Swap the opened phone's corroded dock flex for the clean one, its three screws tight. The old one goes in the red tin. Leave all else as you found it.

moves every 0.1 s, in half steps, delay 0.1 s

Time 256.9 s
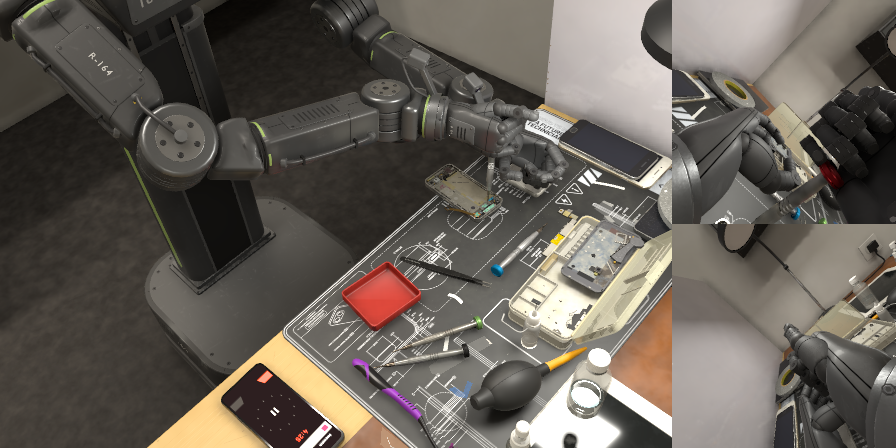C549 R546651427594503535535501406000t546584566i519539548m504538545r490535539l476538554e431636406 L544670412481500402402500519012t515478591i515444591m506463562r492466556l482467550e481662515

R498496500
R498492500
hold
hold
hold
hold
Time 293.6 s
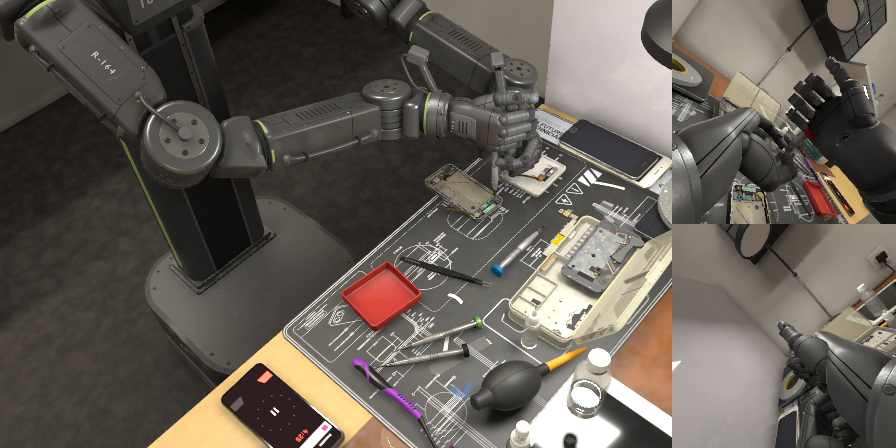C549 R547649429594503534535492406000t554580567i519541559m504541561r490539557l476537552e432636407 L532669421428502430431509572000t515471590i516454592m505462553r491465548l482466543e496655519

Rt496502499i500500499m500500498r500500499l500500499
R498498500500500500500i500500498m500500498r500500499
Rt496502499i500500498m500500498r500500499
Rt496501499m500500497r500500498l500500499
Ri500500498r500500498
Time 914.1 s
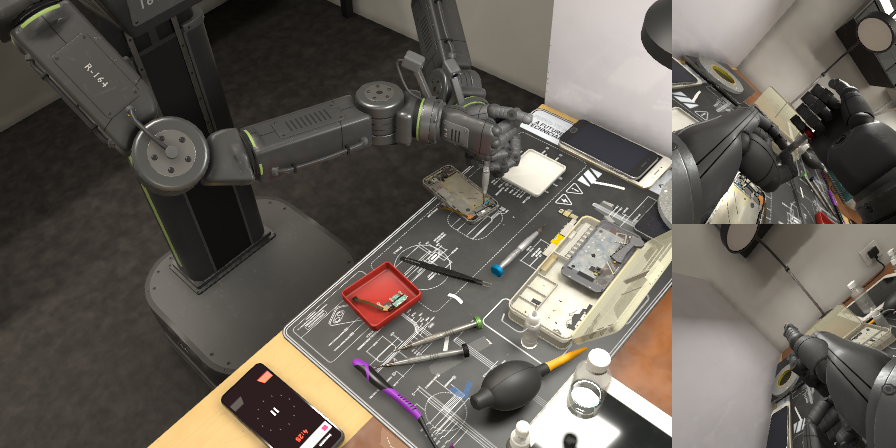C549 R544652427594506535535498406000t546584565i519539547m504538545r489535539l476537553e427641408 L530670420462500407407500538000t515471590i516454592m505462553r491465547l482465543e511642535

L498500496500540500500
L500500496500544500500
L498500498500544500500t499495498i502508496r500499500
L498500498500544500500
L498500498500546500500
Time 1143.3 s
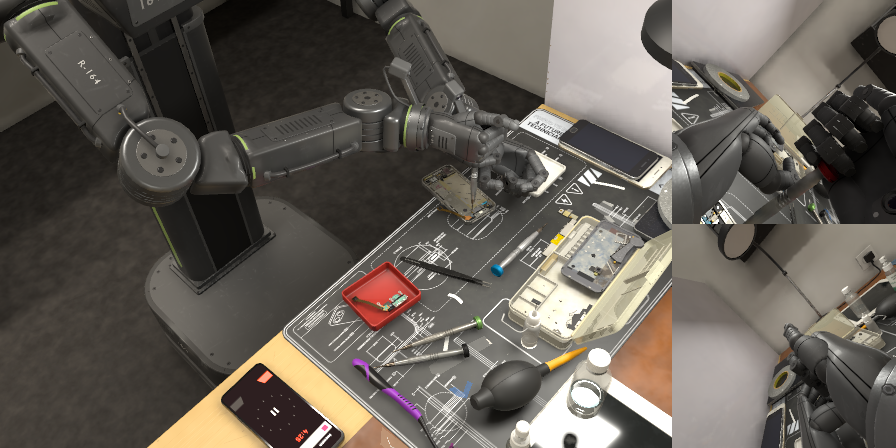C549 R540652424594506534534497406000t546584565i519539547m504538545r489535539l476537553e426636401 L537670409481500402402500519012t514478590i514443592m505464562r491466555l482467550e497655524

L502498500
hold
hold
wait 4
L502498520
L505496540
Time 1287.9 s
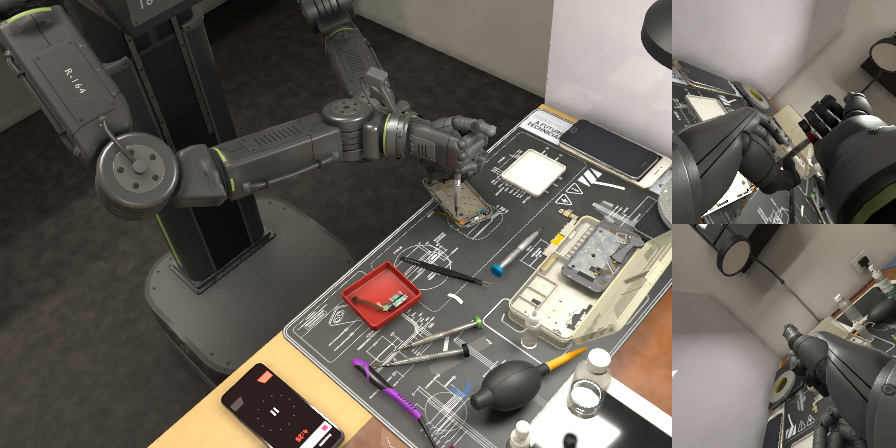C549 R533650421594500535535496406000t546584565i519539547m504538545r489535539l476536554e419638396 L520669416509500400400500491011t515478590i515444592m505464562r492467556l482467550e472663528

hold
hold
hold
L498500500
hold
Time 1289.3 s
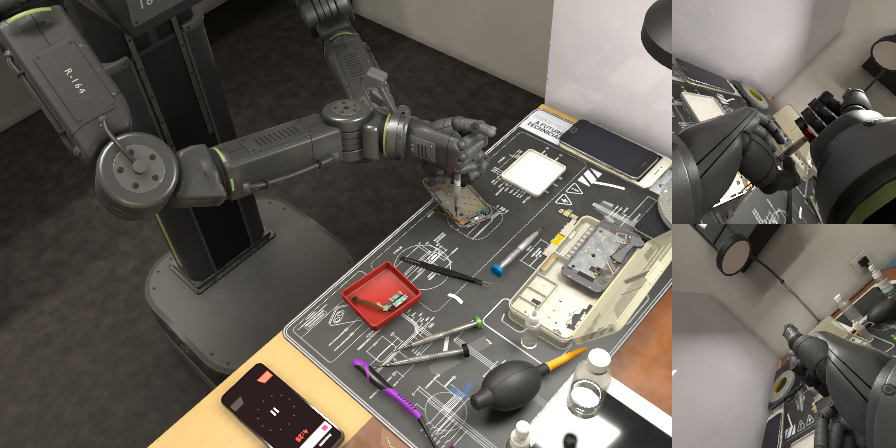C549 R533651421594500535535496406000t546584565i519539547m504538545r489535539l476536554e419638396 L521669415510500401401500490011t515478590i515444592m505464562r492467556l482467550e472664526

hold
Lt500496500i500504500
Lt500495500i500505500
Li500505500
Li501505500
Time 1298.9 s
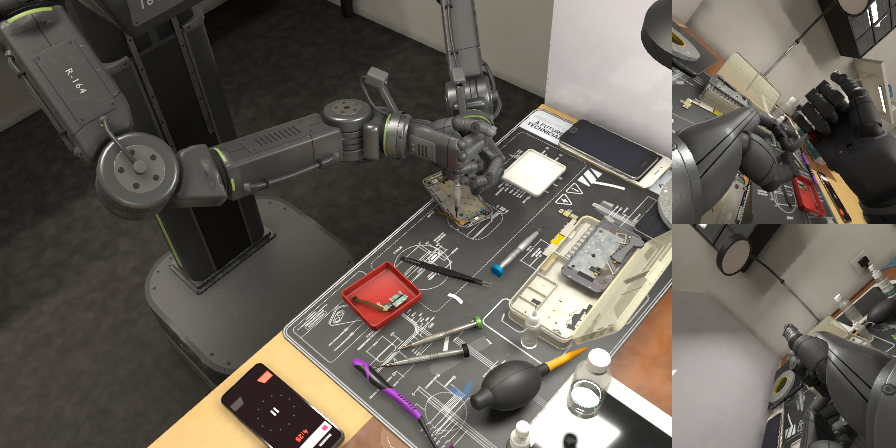C549 R533651421594500535535496406000t546584565i519539547m504538545r489535539l476536554e419638396 L520670414435499424424500565000t516471591i518455592m506462552r491464547l482465543e522633524

hold
hold
hold
hold
R498492500 L498494500
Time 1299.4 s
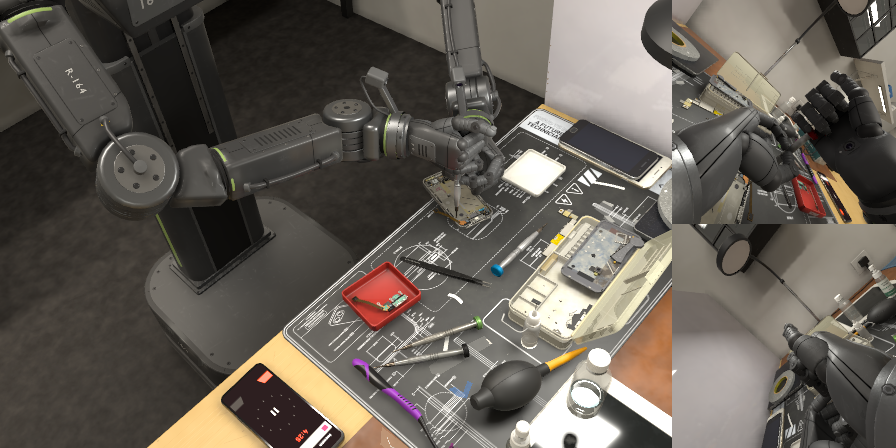C549 R533651421594500535535496406000t546584565i519539547m504538545r489535539l476536554e419638396 L520670414435499424424500565000t516471591i518455592m506462552r491464547l482465543e522633524

R498488500 L498490500
R498488500 L498490500
L496494500500502500500
L496496500
hold
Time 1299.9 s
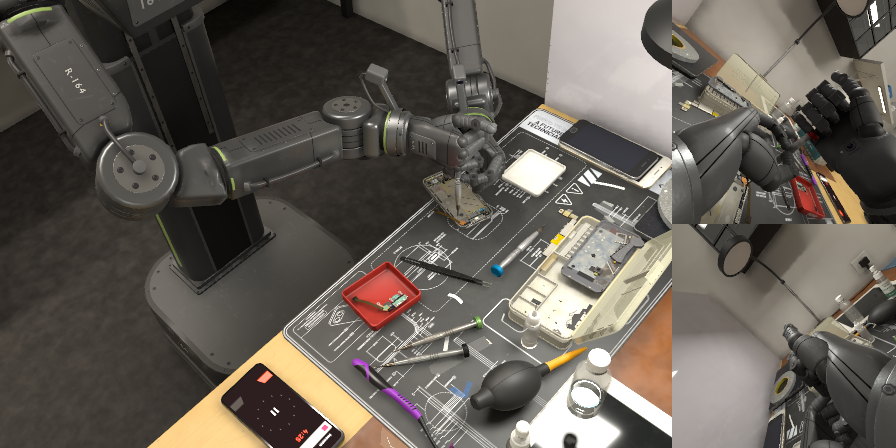C549 R533649421594500534534497406000t546584565i519539547m504538545r489535539l476536554e419637396 L520669414435500424424500565000t516471591i518455592m506462552r491464547l482465543e522632524

hold
Lt501494497i499506496
Lt500498499i499502499
Lt500501500i500499500
Lt500501500
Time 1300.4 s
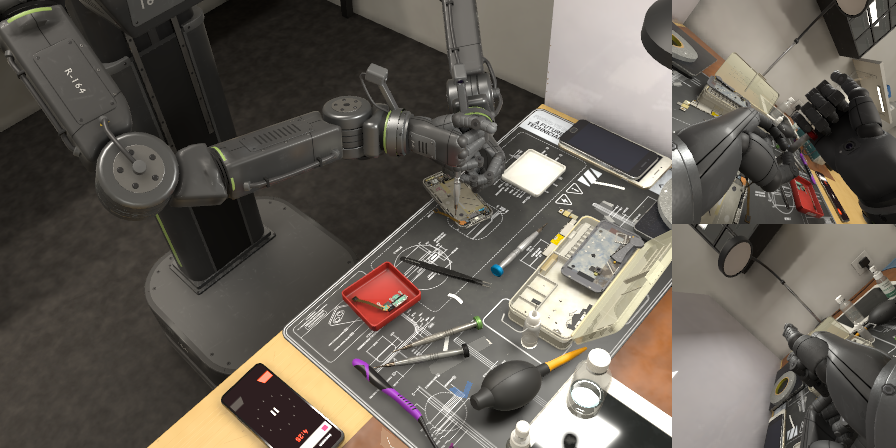C549 R533649421594500534534496406000t546584565i519539547m504538545r489535539l476536554e419637396 L520669414434499425425500566000t516472591i517455592m506462552r491464547l482465543e522632524

Lt500502500i501498500
Lt500503500i501497500
Lt500506500i501492500m500501501r500501501l500501501
Lt499507500i499490500m500501505r500501504l500500502
Lt498504500m500502506r500501503l500501503
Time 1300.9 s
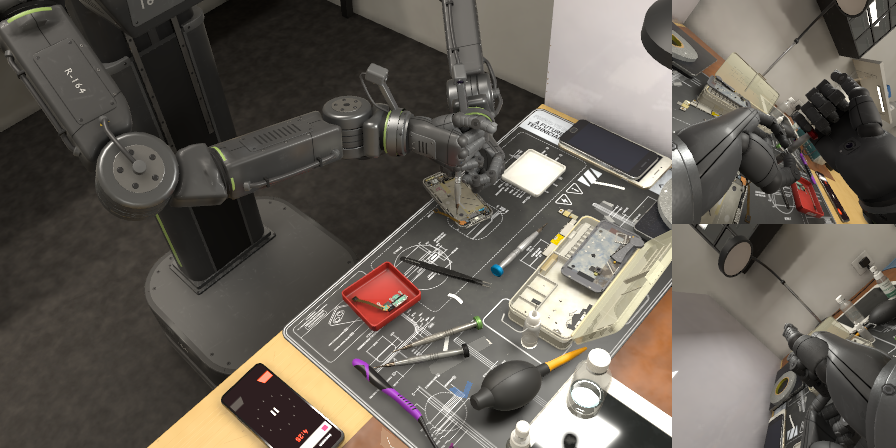C549 R533649421594500535535496406000t546584565i519539547m504538545r489535539l476536554e419637396 L520669414434499425425500566007t516476591i518450592m506462553r491465548l482465543e522632524

Lt498501500i497495500m500501507r500501506l501502503
Ll501502504
Lm500500504l500500503
Li499500500r500500502l500500502
Ll500500502
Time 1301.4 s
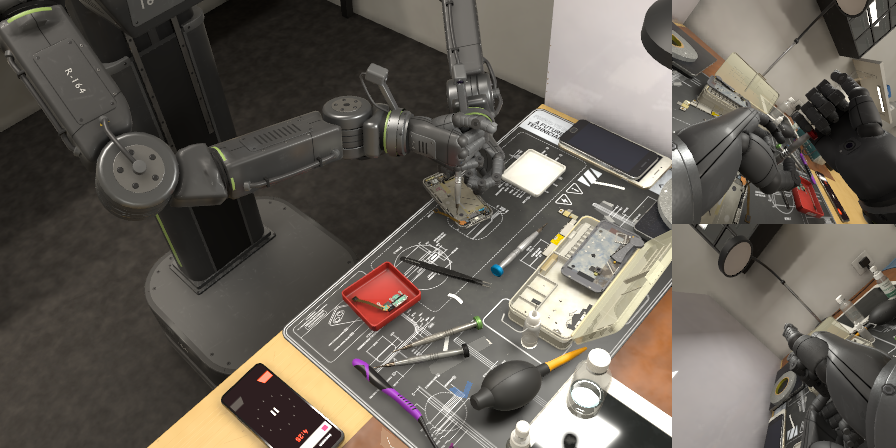C549 R533649421594500535535496406000t546584565i519539547m504538545r489535539l476536554e419637396 L520669414434499425425500566012t514478591i515443592m506464561r492466554l482467548e522632524

L498498502500498500500
L503498512500488500500
L509498523500476500500
L515498526500468500500
L523498522500466500500
L535498508500466500500
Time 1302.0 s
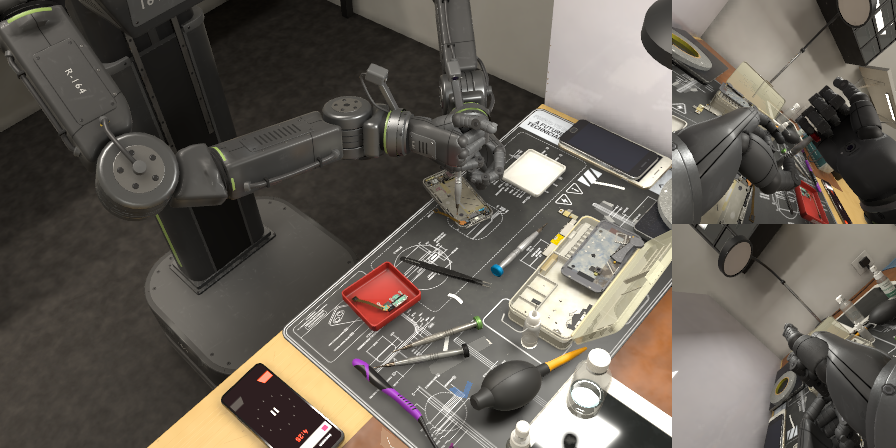C549 R533649421594500535535496406000t546584565i519539547m504538545r489535539l476536554e419637396 L522669417443499418418500557012t514478591i515443592m506464562r492466555l482467550e519635530

L544498495500464500500
L547498485500464500500
L542500477500464500500
L525500469500464500500e426568470
L510500463500466500500
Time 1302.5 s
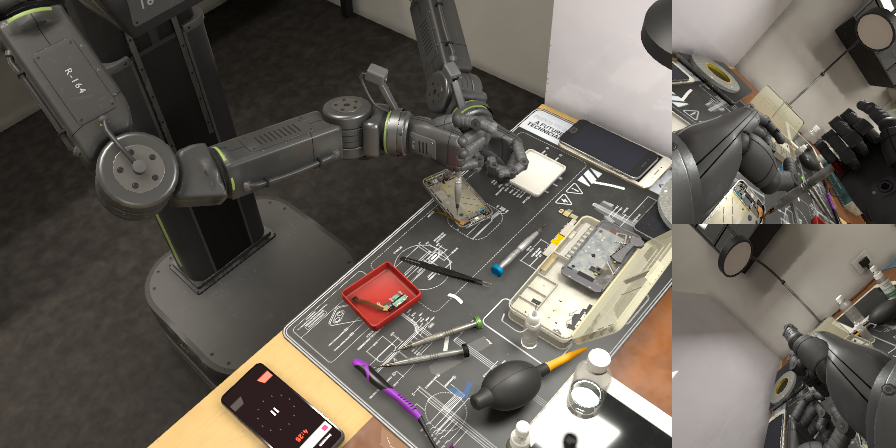C549 R533649421594500535535496406000t546584565i519539547m504538545r489535539l476536554e419637396 L531669416465500406406500535012t514478591i515443592m506464562r492466555l482467550e509645532

L495502454500474500500
L488504451
L488504461
hold
hold
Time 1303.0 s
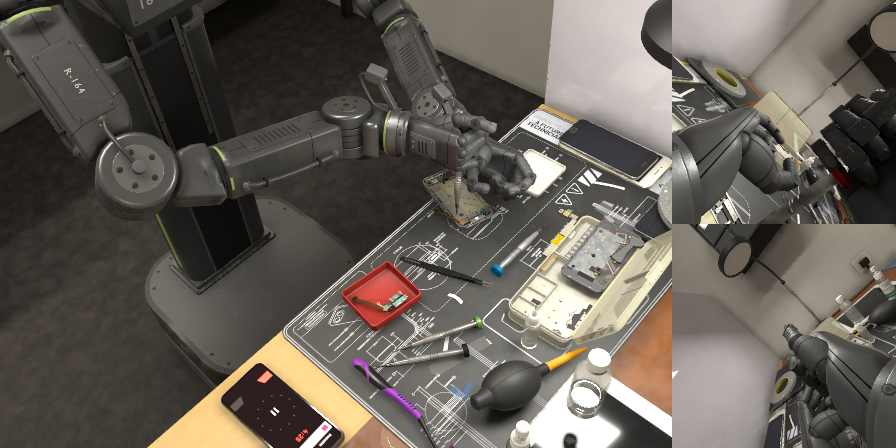C549 R533649421594500535535496406000t546584565i519539547m504538545r489535539l476536554e420637396 L532669407481500402402500519012t514478591i515443592m506464562r492466555l482467550e497655523

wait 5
L498498500
hold
hold
R512498503 L512498503
R527498507498500500500 L525498507
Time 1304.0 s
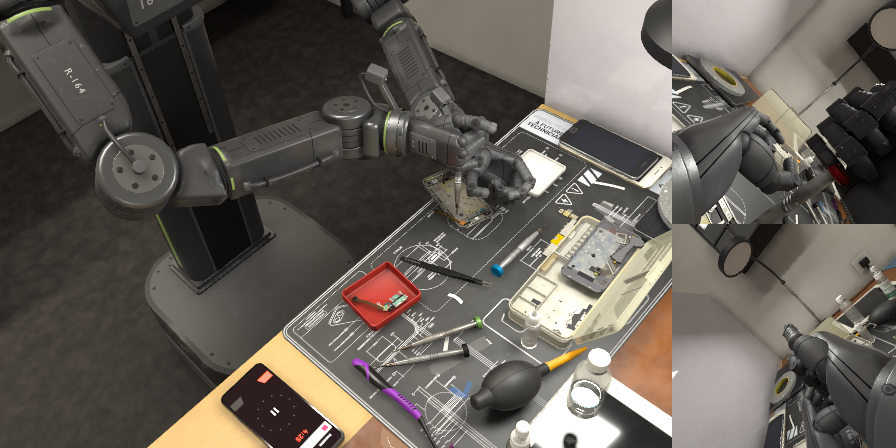C549 R533649421594500535535496406000t546584565i519539547m504538545r489535539l476536554e419637396 L532670406481500402402500519012t514478591i515443592m506464562r492466555l482467550e496656522

R535498510 L533498510
R534500512 L533498510
R525500509 L527498509
R519500508 L519496508
L511498505
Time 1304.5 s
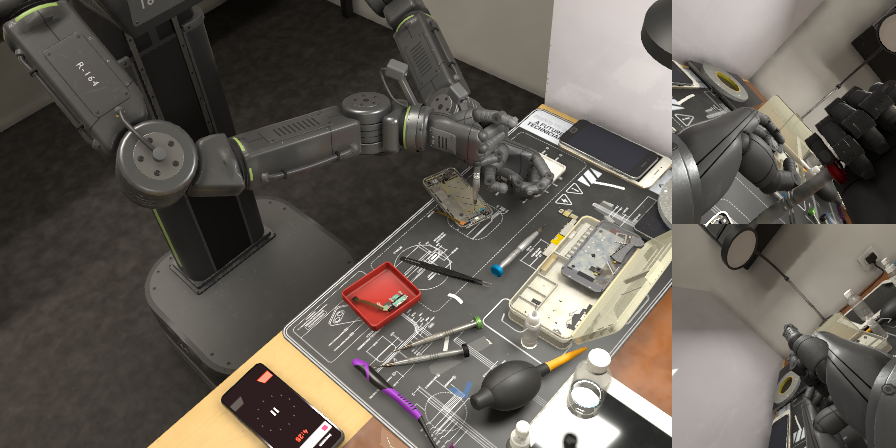C549 R540649423594500535535496406000t546584565i519539547m504538545r489535539l476536554e425637400 L539670407481500402402500519012t514478591i515443592m506464562r492466555l482467550e501653522

R502498504
hold
hold
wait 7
R498502500498500500500
hold
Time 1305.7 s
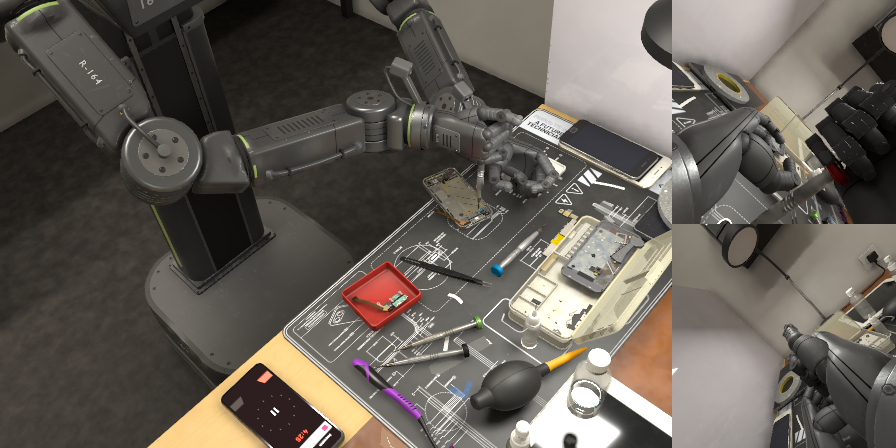C549 R541649424594501535535496406000t546584565i519539547m504538545r489535539l476536554e426637401 L540670408481500402402500519012t514478591i515443592m506464562r492466555l482467550e502652523

R496504502
hold
R496502500
hold
hold
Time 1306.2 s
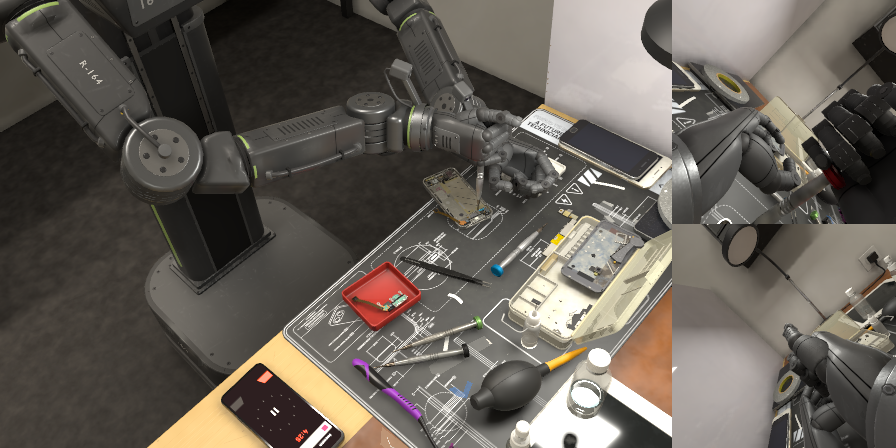C549 R541650424594501535535495406000t546584565i519539547m504538545r489535539l476536554e426637402 L540670408481500402402500519012t514478591i515443592m506464562r492466555l482467550e502652523

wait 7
R498500502
hold
R498500500
hold
hold
hold
hold
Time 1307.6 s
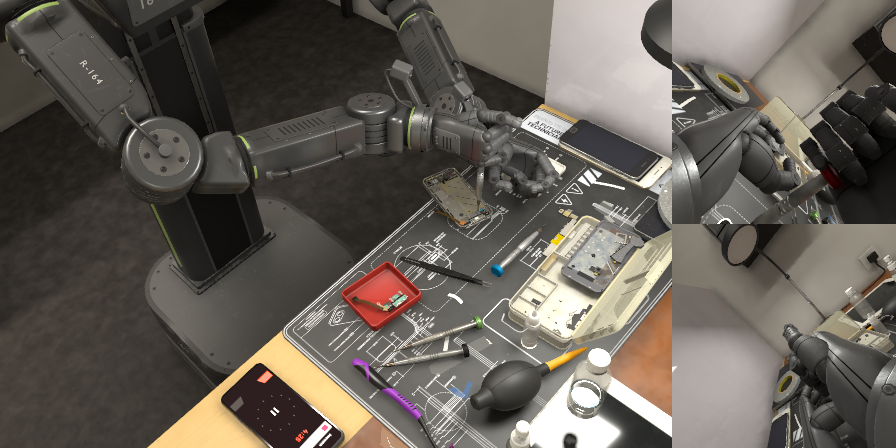C549 R541651424594501535535495406000t546584565i519539547m504538545r489535539l476536554e426637402 L540670408481500402402500519012t514478591i515443592m506464562r492466555l482467550e503652522

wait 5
L497498512
L497498523
L496498533
L496496533
L497496523
hold
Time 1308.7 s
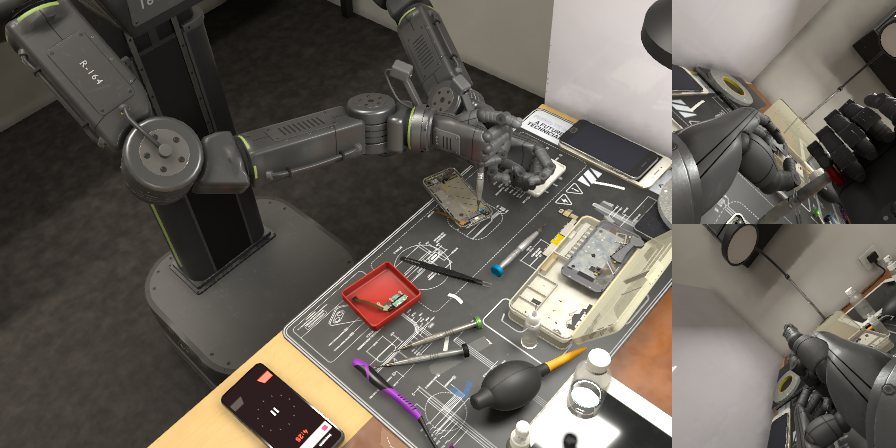C549 R541651424594501535535495406000t546584565i519539547m504538545r489535539l476536554e426637402 L540670412481500402402500519012t514478591i515443592m506464562r492466555l482467550e502651527

hold
hold
R496498500 L494498501
L490498501
L490498499
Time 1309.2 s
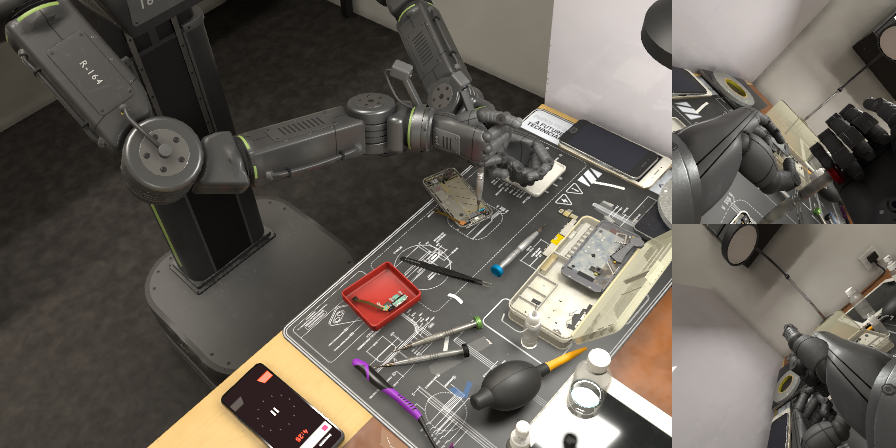C549 R541651424594501535535495406000t546584565i519539547m504538545r489535539l476536554e426637402 L540670414481500402402500519012t514478591i515443592m506464562r492466555l482467550e503651528

L491498495
L495498493
L497498490
L497498490
L495498491
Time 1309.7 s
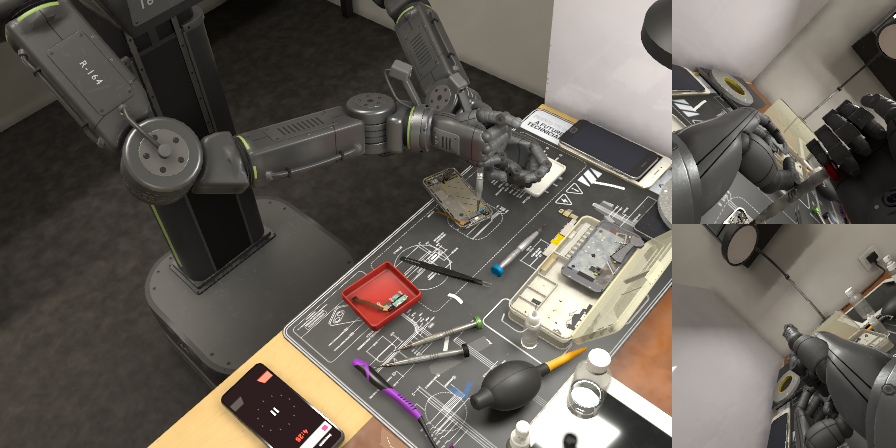C549 R541651424594501535535495406000t546584565i519539547m504538545r489535539l476536554e426637402 L539670412481500402402500519011t514477591i515443592m506464562r492466555l482467550e502651528

L495500491
L495500491
L497500490
L497498490
L495498491t500501500
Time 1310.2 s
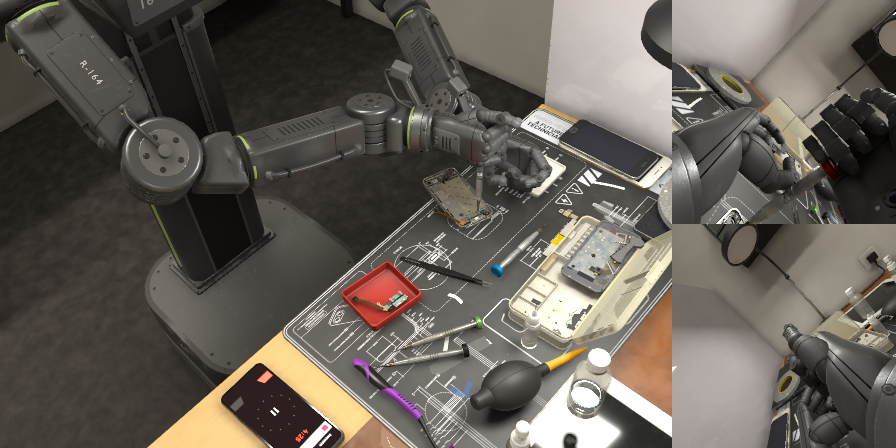C549 R541651424594501534535495406000t546584565i519539547m504538545r489535539l476536554e426637402 L538670410481500402402500519011t514477591i515443592m506464562r492466555l482467550e501652526

L495498493
L497498492
L497500492t500502500
hold
L496498496
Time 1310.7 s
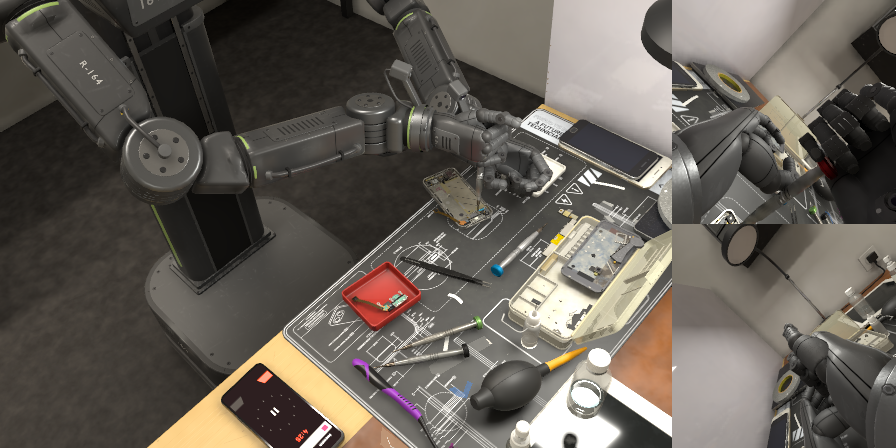C549 R541651424594501534535495406000t546584565i519539547m504538545r489535539l476536554e426637402 L538670409481500402402500519012t514478590i515443592m506464562r492466555l482467550e501652524

hold
R498498500 L498498498
L502498498
L508498499
L508496499t500499500
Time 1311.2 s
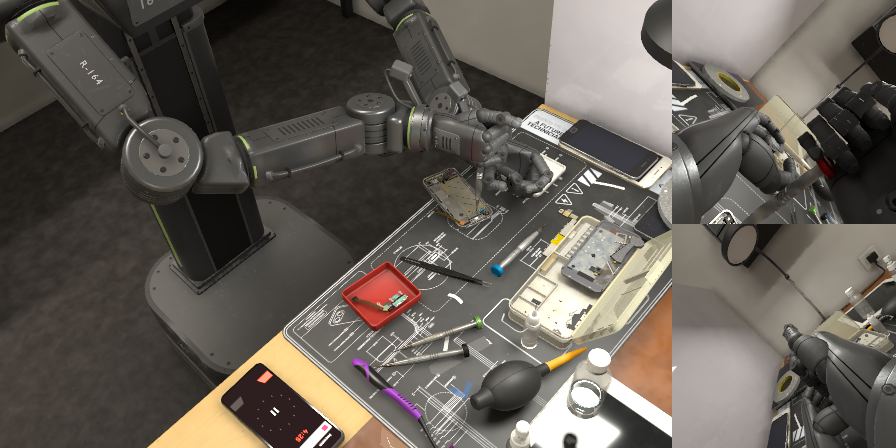C549 R541651424594501535535495406000t546584565i519539547m504538545r489535539l476536554e426637402 L538670408481500402402500519013t514479590i515443592m506464562r492466555l482467550e501652523

L506498499
L502498500
hold
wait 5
R498492500
R498488500
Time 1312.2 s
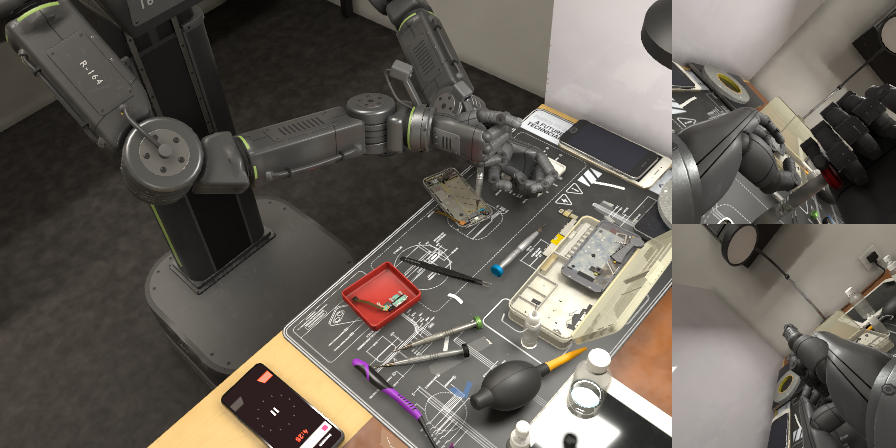C549 R541651424594501535535495406000t546584565i519539547m504538545r489535539l476536554e426637402 L540670408481500402402500519012t514478590i515443592m506464562r492466555l482467550e502652523

hold
hold
R496496500
hold
hold
hold
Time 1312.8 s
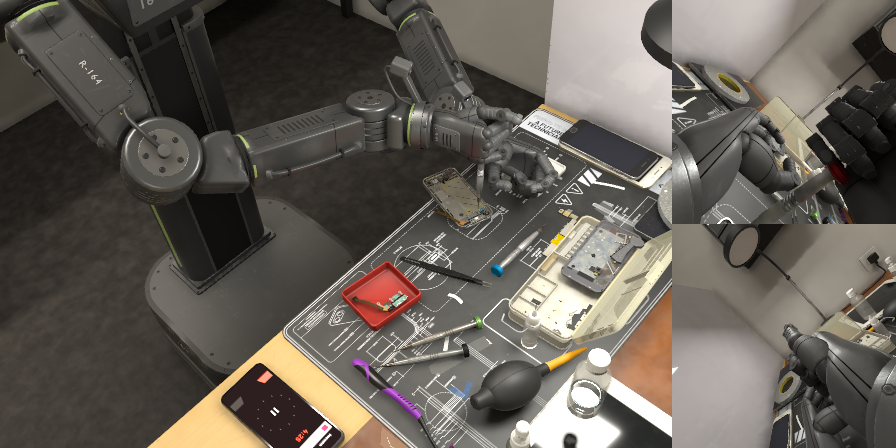C549 R541649424594501535535495406000t546584565i519539547m504538545r489535539l476536554e426637401 L540670408481500402402500519012t514478590i515443592m506464562r492466555l482467550e502652523

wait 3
R498502498
R498504498
R498506500
R498504500
hold
hold
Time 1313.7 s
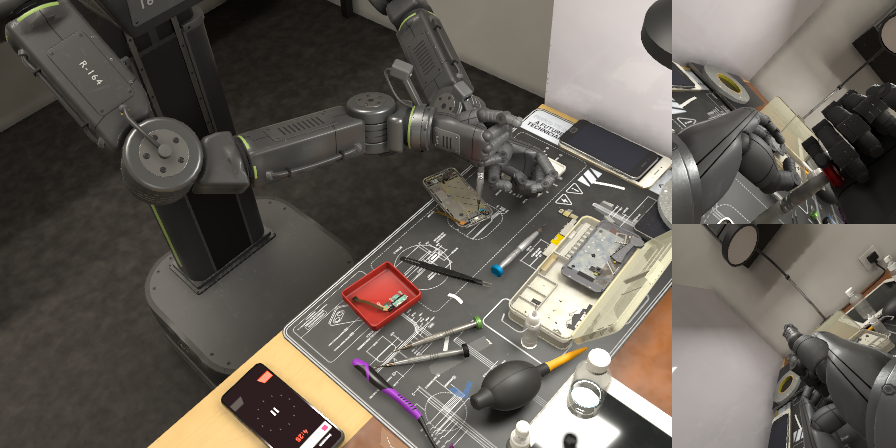C549 R541650424594501535535495406000t546584565i519539547m504538545r489535539l476536554e426637402 L540670408481500402402500519012t514478590i515443592m506464562r492466555l482467550e502652523

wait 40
R496496500
hold
hold
hold
hold
hold
R498498500
hold
R498500500
hold
